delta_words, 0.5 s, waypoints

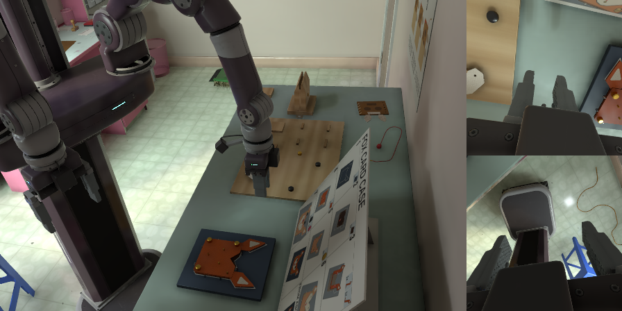R -382 525 589, 0 100 0, -66 0 -76, 94. L 0 666 771, 0 100 -2, -27 -1 -96, 27. Base. Camera 746, -6 59 81, 99 11 0

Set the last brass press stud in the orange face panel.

R away 1 tipaway 0 L right 93 down 13 away 169 tipaway 1 B500500500
